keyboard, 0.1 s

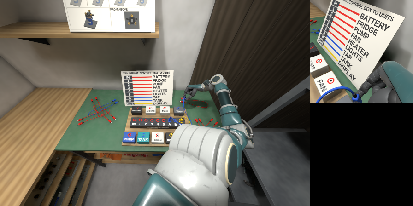R 223 543 517, -42 86 -28, -55 0 84, 1, tips 15 35 124, 16 57 125, 7 45 62, -10 43 56, -22 42 51. Base. Head -54 49. Camera 1520, 0 76 65, 100 0 0

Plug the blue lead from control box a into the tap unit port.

> a8 f11 k2 e1 j3 x1
